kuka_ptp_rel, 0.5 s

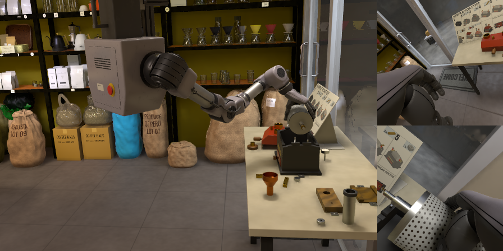R joints 51 -9 58 -34 -84 48, 703 -257 217, 0 0 -100, 70 -72 0, 95, tips 16 -8 124, 26 102 125, 5 101 125, -16 101 122, -40 103 103. L joints 28 48 124 49 -104 25, 496 410 345, -1 -1 -100, -100 0 1, 40, tips 15 -19 124, 23 -74 125, 5 -75 126, -13 -75 122, -34 -75 109. Torso joints 478. Base. Camera -672 -1222 662, 59 76 -27, 78 -62 -5

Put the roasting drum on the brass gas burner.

R: PTP_REL {A1 -1.40, A2 -0.35, A3 -3.15, A4 -0.74, A5 3.60, A6 2.51}
R: GRIP(79.7)
R: SET_thumb({thumb_x -1.0, thumb_y -1.0, thumb_z 0.1})
L: PTP_REL {A1 0.09, A2 0.02, A3 -0.12, A4 0.00, A5 0.02, A6 -0.10}
L: GRIP(40.3)
